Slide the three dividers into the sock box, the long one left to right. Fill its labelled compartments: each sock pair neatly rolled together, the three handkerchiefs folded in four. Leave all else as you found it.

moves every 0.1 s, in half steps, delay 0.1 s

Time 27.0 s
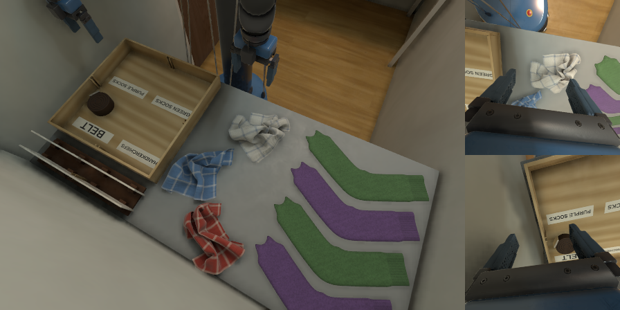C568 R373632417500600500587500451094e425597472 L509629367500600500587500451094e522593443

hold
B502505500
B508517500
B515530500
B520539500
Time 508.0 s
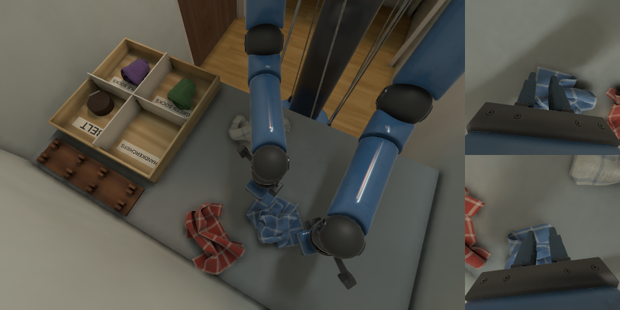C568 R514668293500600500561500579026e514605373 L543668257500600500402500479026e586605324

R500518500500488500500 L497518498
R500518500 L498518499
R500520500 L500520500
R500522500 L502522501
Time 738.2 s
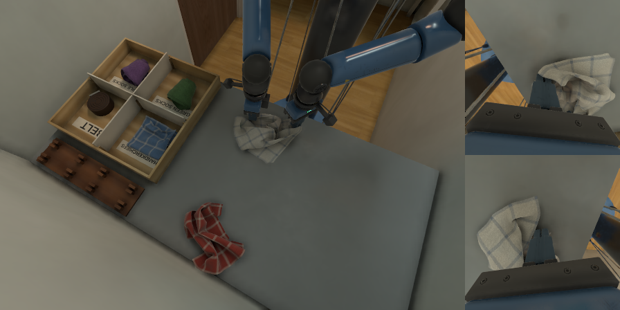C568 R510673360500600499522500598001e512582433 L545666347500600501415501447002e619583363

R494472503 L504484498500476500500
R490472506500502500500 L504482498500474500500
R487470506 L506482497500474500500
R485468505 L506480497500474500500
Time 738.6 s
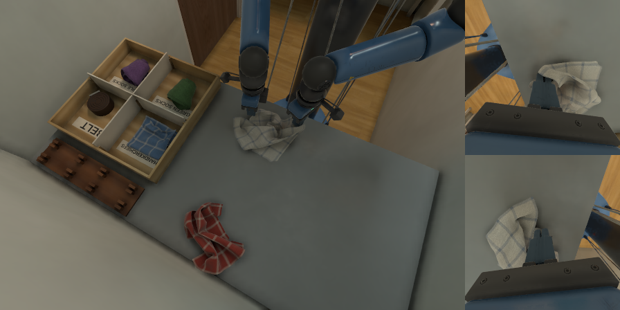C568 R508666361501600500523500597001e513581436 L546662346500600500427500432002e621583364

R485468505500502500500 L505478496500474500500
R484468504 L504478498500474500500
R484468504 L502476497500474500500
R484466504499502502500 L502474497498478499500
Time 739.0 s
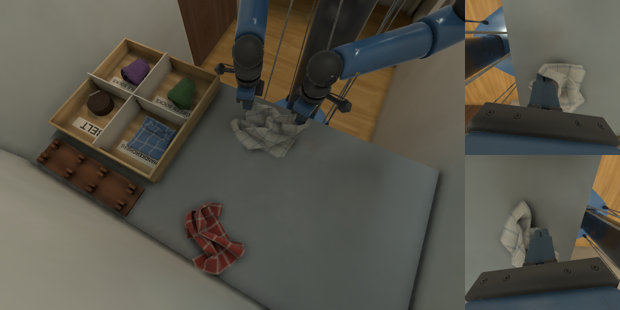C568 R504659362501600500524500597001e515581439 L546657346500600500442500419002e622582365

R483464502 L499472497497482501500
R481464496496502502500 L499468497496484502500
R478462494 L499466495496482502500
R477462491497502501500 L500464493497482501500
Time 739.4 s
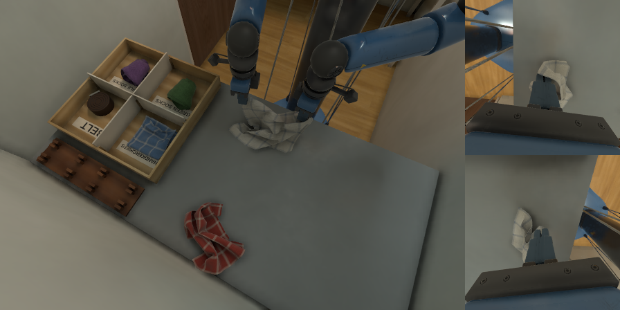C568 R500651362500600497525503597001e517580440 L546650345499600498454498411002e624582365

R478460490497502501500 L498462492497484501500
R476460489496502502500 L497460494497484501500
R477462487496502502500 L497460494496482500500
R479462488497502501500 L497462494496482500500
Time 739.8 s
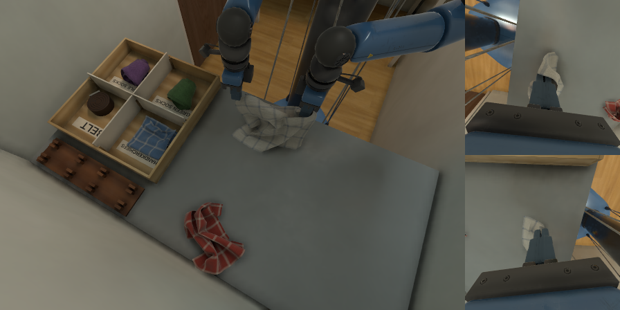C568 R495642359499600495527505596001e519580439 L546642343498600495466495406002e624582365

R479462488497502501500 L495464493496484502500
R482464487495500501500 L495464493496488502500
R482464487495496501500 L495466493496494500500
R484464488495496501500 L495466493496496500500
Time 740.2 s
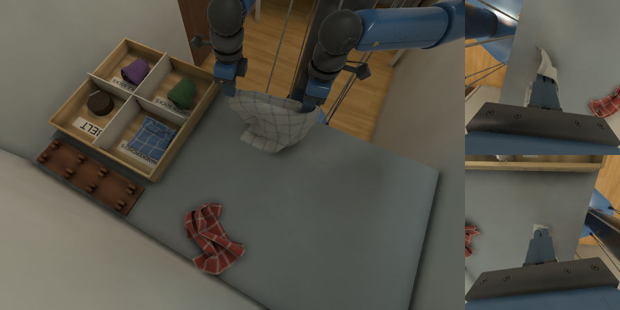C568 R491634356498600491526509596001e519581436 L545634342498600492474492404002e624582364

R484466488495496501500 L495466493495496501500
R484466488496496502500 L494466494495496501500
R484466488496496502500 L491468495495496501500
R484466488495496501500 L492468493495496501500
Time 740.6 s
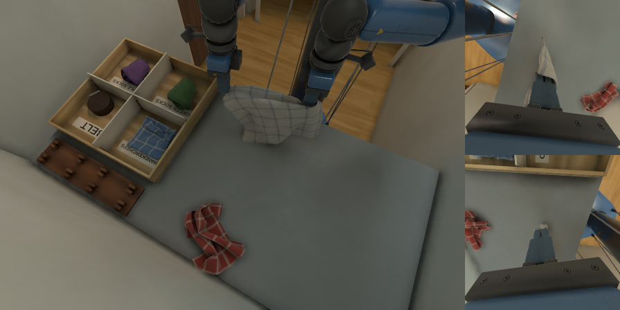C568 R487626354498599488523513597001e519582434 L543626340497599488477488403002e622582364

R484468488495496501500 L492466493496496500500
R484468488496496500500 L490466494496496500500
R485466487495496501500 L490468494495496501500
R485466487 L490468494495496501500
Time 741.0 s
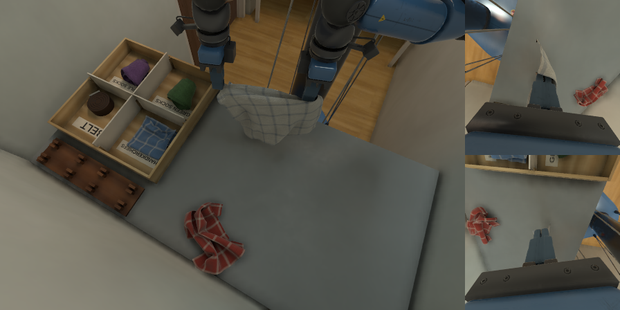C568 R484619351498599483520517597001e519582430 L541619339496599484480484403002e619583363

R486468488496498502500 L490468494496496500500
R487470486495496501500 L490468494494496499500
R487472486495496501500 L489470496496496500500
R491482492 L492482498497496501500
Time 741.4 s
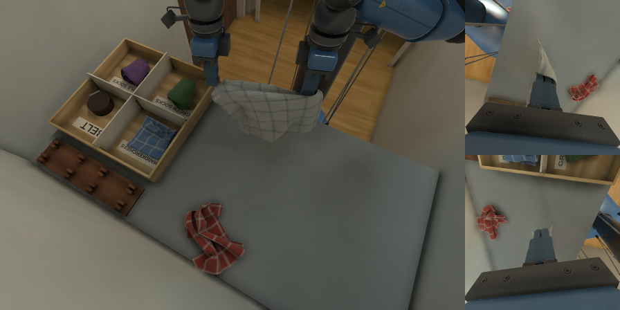C568 R481612348497598480517520596001e517583426 L538612338496598481483480403002e614584362

hold
hold
hold
hold
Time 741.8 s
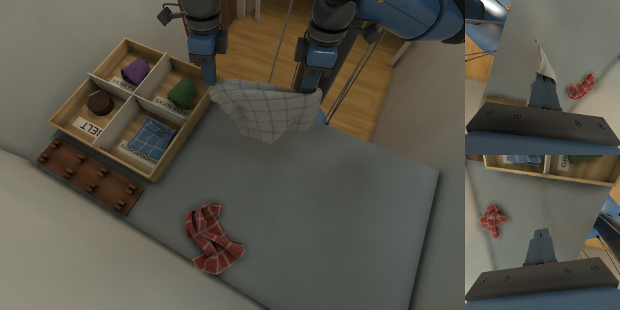C568 R481612348497598480517521596001e517583426 L538611338496598480484480403002e613584361

hold
hold
hold
hold
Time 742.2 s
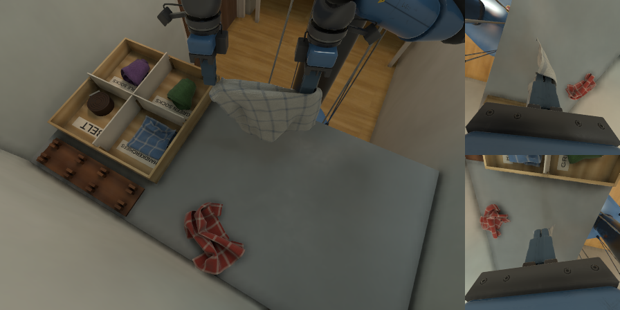C568 R481612348497598480517521596001e517583426 L538611338496598480484480403002e613584362

hold
hold
hold
hold
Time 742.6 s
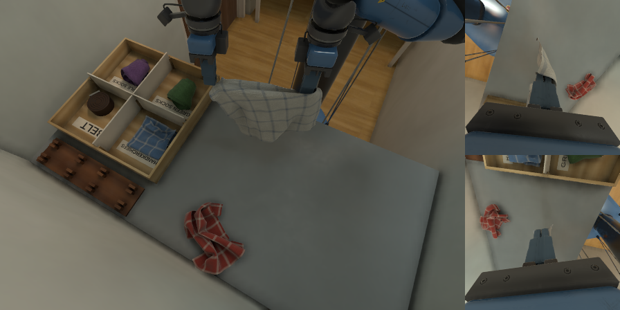C568 R481612348497598480517521596001e517583426 L538611338496598480484480403002e613584362

hold
hold
hold
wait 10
L493498500500502507500
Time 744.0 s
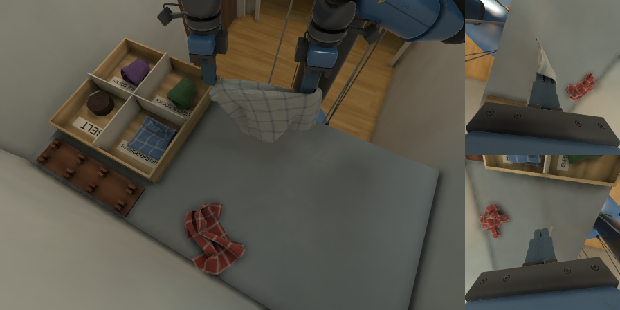C568 R481612348497598480517521596001e517583426 L538611338496598480484480403002e613584362

L485500503502504517500
L482500503503504523500
L484500504504506521500
L482498503504506521500
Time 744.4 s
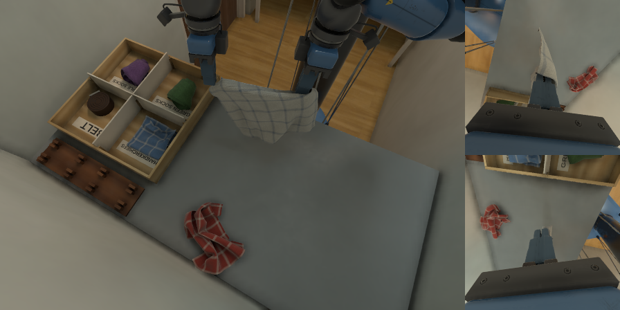C568 R481612348497598480517521596001e517583426 L534611338482597483483480404002e618583363

L479498504503504523500
L479500504503504523500
L482500503502504520500
L482498503504504521500
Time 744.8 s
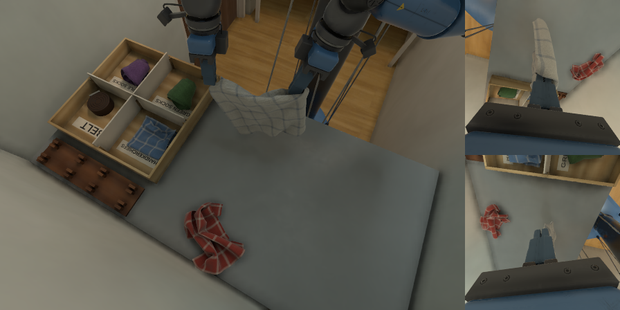C568 R481612348497598480517521596001e517583426 L530611339466593486483479404002e624582364

L484498504504504521500
L489498503501504514500
hold
hold
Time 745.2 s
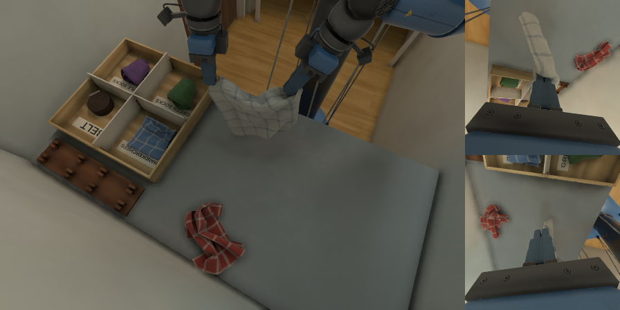C568 R481612348497598480517521596001e517583426 L528611340456589488483479404002e627581366

hold
hold
hold
hold
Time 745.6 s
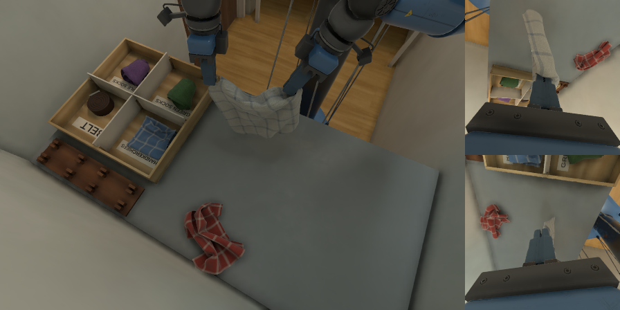C568 R481612348497598480517521596001e517583426 L528611340457589488483479404002e627581366

hold
hold
hold
hold
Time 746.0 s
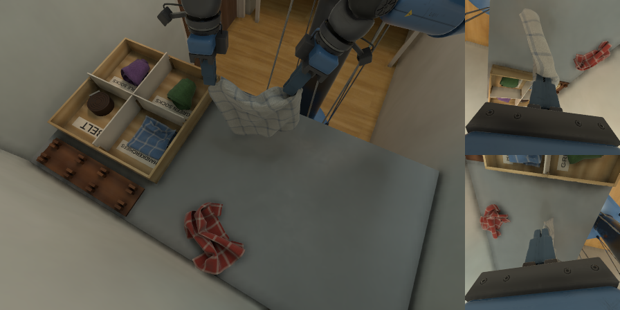C568 R481612348497598480517521596001e517583426 L528611340457589488483479404002e627581366

hold
hold
hold
hold
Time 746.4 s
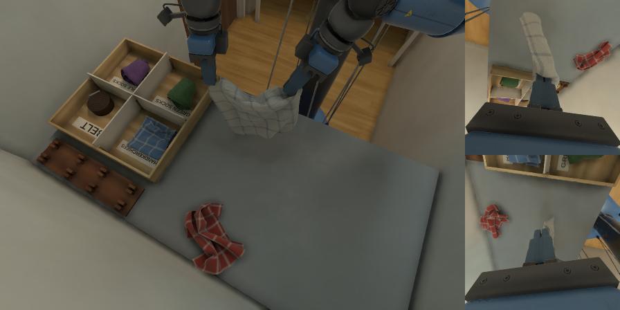C568 R481612348497598480517521596001e517583426 L528611340457589488483479404002e627581366

hold
hold
hold
hold
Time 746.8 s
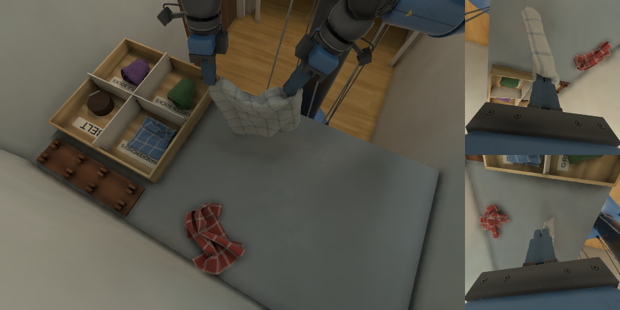C568 R481612348497598480517521596001e517583426 L528611340457589488483479404002e627581366

hold
hold
hold
R501500482 L508500482501498494500
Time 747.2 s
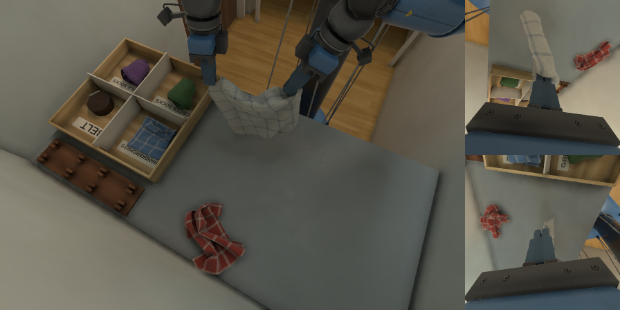C568 R481612348497598480517521596001e517583426 L528611340457589488483479404002e627581366

R502500464503500499500 L515502462500498488500
R501500459 L516504456501498487500
R499502458503500499500 L514506455502496485500
R498504460503500499500 L512504456502496485500
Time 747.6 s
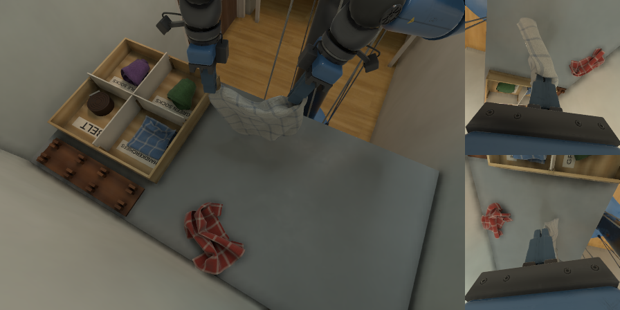C568 R481612340497598482517519597001e513584418 L531612331465593489483482403002e621582367

R498504460503500499500 L511504458500496484500
R497502461503498499500 L510504459499496486500
R495502460502498501500 L508506458501498487500
R494504459502500501500 L503506455501498487500
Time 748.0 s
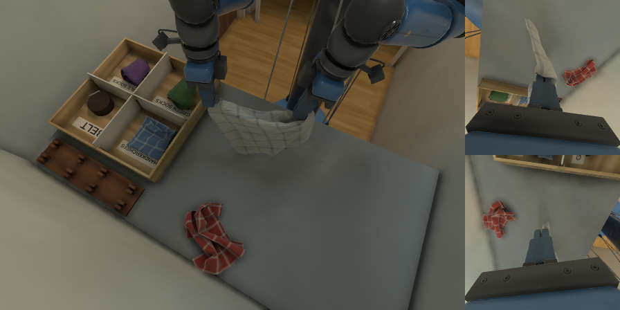C568 R480613331497599484516516597001e509584409 L533613321476596489483484403002e613584365

R491506456 L499506453500498488500
R490508450503500499500 L497508450500498488500
R489508447 L495510449500498488500
R486510448 L493510448499498490500
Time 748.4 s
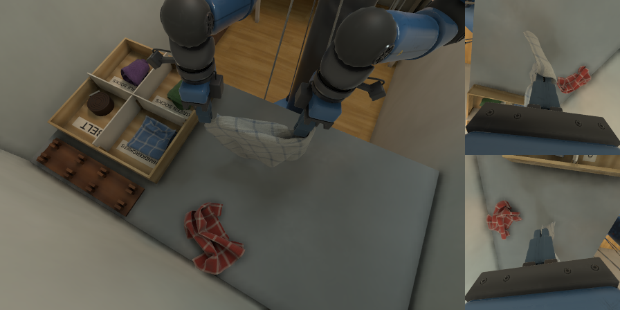C568 R478615320498599486517514598001e506583399 L532615310485598489483486402002e603584359

R487512451500500500500 L494510450497498489500
R488512456 L494510455498498487500
R491510464502500501500 L494512462500498488500
R492512474 L497512473499498490500
